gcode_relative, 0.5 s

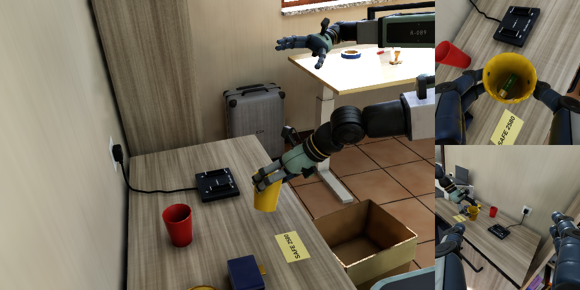R 398 -505 299, 85 52 -7, 51 -79 33, 126, tips 0 -75 146, 12 74 147, -12 74 147. L 623 -149 108, 53 -42 -74, -83 -42 -36, 56, tips 0 39 145, 12 -34 146, -12 -35 147. Camera 839 504 621, -13 -86 -50, -97 20 -9

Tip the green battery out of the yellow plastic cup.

T2 G91 G1 X46.8 Y12.7 Z-7.1 A28.8 B-5.0 C-18.2 S41.4
